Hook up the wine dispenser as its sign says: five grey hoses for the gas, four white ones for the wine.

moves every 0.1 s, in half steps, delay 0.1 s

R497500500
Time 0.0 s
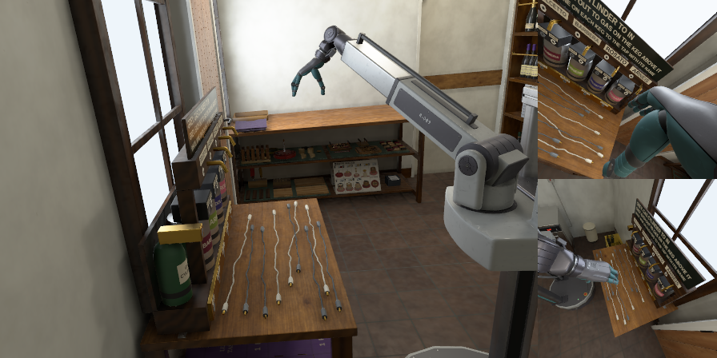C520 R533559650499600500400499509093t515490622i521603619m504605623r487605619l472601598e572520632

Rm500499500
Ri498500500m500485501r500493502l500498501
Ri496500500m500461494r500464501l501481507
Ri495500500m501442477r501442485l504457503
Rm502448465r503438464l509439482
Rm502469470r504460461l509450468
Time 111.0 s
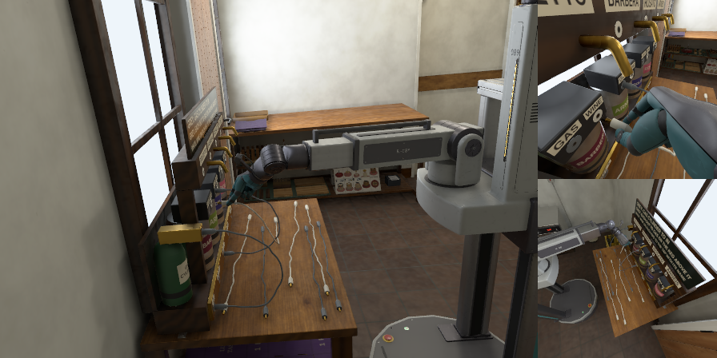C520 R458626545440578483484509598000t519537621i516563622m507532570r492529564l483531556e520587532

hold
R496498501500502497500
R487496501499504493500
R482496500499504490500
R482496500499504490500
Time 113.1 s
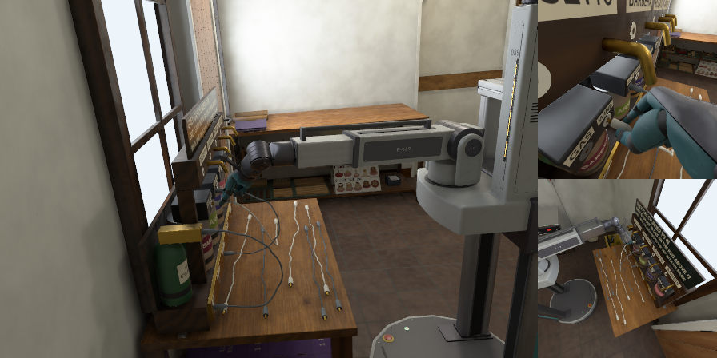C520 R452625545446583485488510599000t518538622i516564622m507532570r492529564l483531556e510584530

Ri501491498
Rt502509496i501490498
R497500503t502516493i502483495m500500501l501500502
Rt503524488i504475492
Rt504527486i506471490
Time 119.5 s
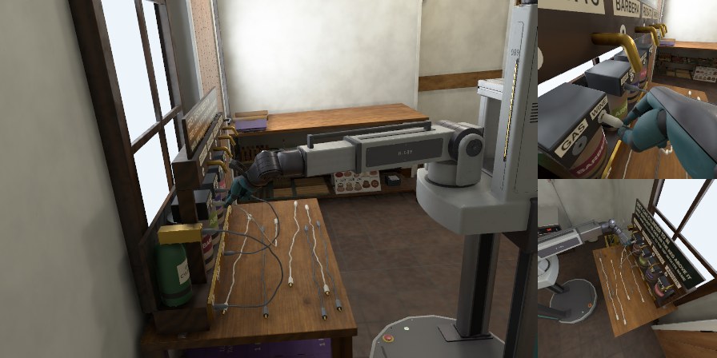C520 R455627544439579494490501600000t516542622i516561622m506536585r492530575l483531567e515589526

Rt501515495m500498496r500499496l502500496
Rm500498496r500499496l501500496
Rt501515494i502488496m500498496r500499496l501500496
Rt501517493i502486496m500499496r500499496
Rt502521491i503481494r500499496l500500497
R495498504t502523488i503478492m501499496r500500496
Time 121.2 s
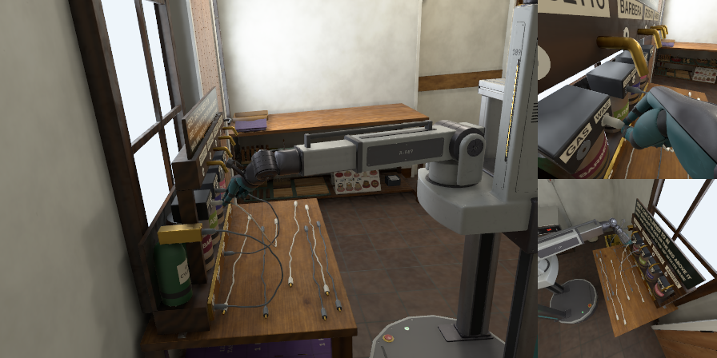C520 R453626544439579494491500600000t512547621i516560622m506538578r492528564l483531557e512589526

R495504504t503485501i500505501m500498507r499502509l500500507
R500504506t503478501i499511501m500499505l500501509
R501504504t503477501i499513501m500500504r500501506
Rt501486501m500500504r500501503
R506500500t500495500i500503500m500500503r500501503l500500502
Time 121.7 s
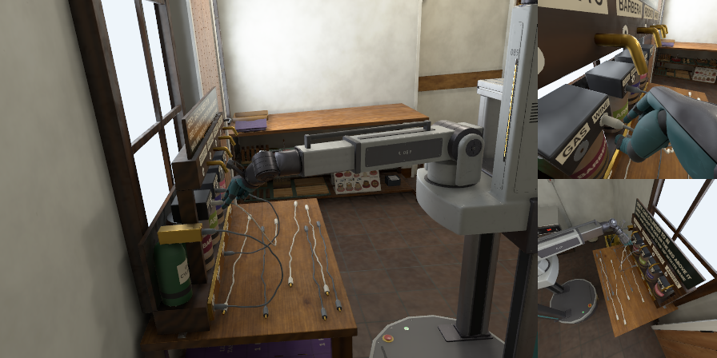C520 R453627545439579494491500600013t516526622i515570623m506536584r491530574l483531565e513589527

R507500502t500501500m500500502r500501503l500501502
Ri500499500r500501503l500501502
Rt499501500l500501504
hold
hold
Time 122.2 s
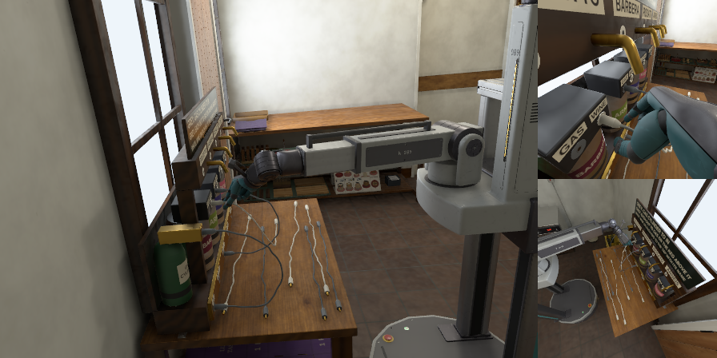C520 R454627545439579494491500600014t515524622i515571623m506536586r491531578l482532569e515589527

R518490503
R539478505
R559470512499504498500
R569470522499508498500
R574480542499514498500
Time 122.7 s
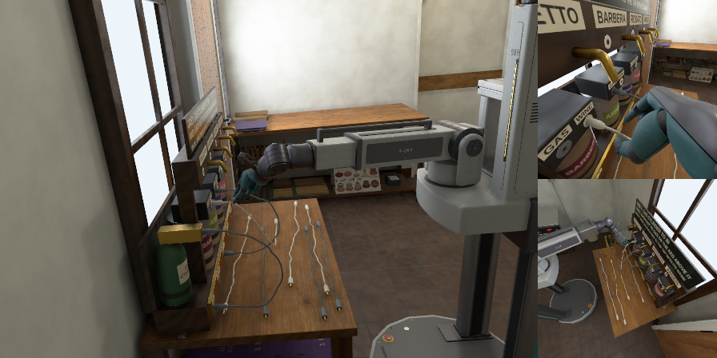C520 R464621547439579495493501600014t515524622i515571623m506536586r491532579l482532570e522586528

R574492563500522497500
R570500574499528496500
R567504580499530496500
R567506582499532496500
R565510584497532497500
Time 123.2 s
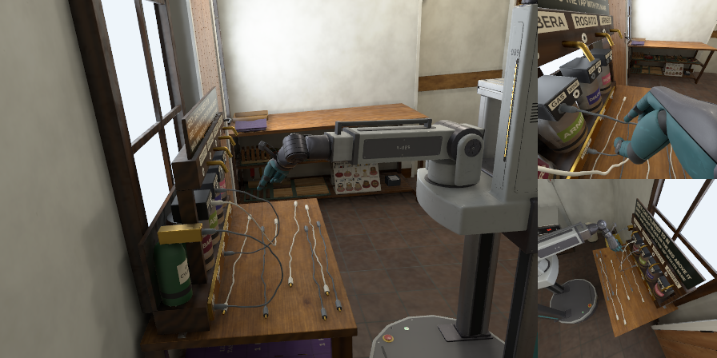C520 R485620565441581508515502599014t515524622i515571623m506536586r491532579l482532570e536583537

R558516585497532497500
R552524587500534497500
R545534588500536497500
R541542586500538497500
R540552582502536499500
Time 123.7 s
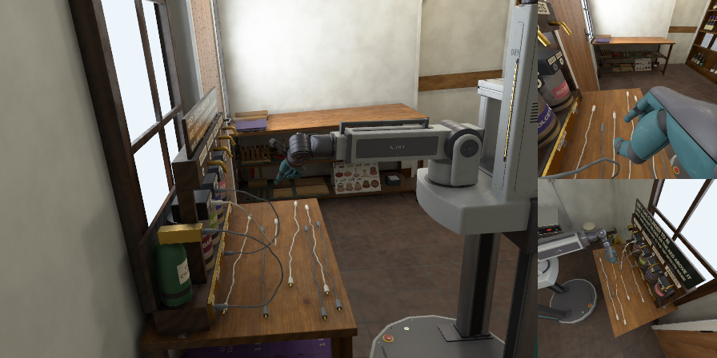C520 R500626589448582524545503589014t515524622i515571623m506536586r491532579l482532570e542587551

R540560579502534499500
R542566572502532499500
R539572566503532500500
R530578564503532500500
R520582562504530499500
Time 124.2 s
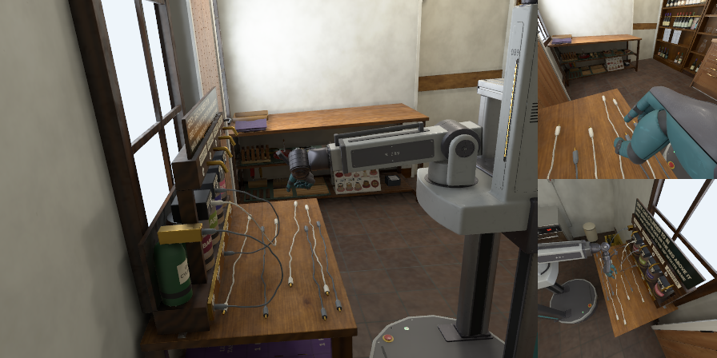C520 R512644610457581540570502571014t515524622i515571623m506536586r491532579l482532570e541600565

R513584560504530499500
R512586559503530500500
R506586559502528499500
R496586556503528497500t500501500i500496499
R474582549503526497500t500505500
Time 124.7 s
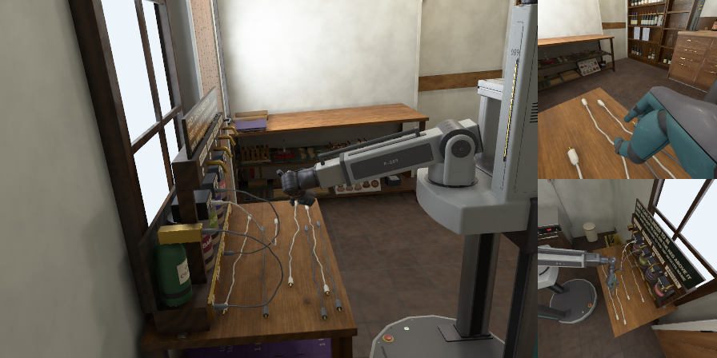C520 R516668627471580553587500549014t515524622i515570623m506536586r491532579l482532570e532621578

R449572539503520497500t501507499i501490499r500499498
R428550523502512499500t500500501i499502500r500500499
R419530507t500501500i500501500
R432516501502500499500t501509498i501495499m500499499r500500498l500500499
R452508500t500501500i500499500m500500501r500500499l500500501
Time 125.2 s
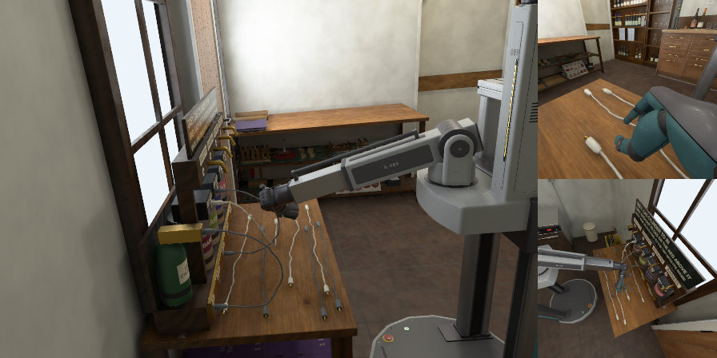C520 R500683634479579558593497537008t515528622i515566623m506536587r491532578l482532570e510638587

R473504500t501507498i501494499m500499499r500499498l501500500
Rt501515494i502485496m500499496r500499496l501499497
Rt499497501i499503501m500501500r499500500l500500501
Rm500501501r500500501
Rm500501503
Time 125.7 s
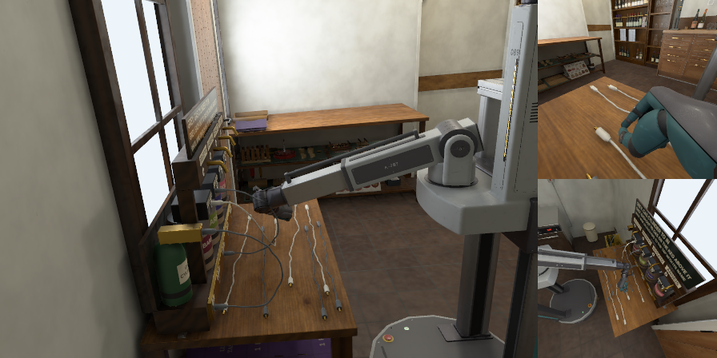C520 R495684634479578559593497537000t516538620i516558621m506536585r491531577l482532568e503639587

hold
R497504505
R493512517
R491522529
R489530539
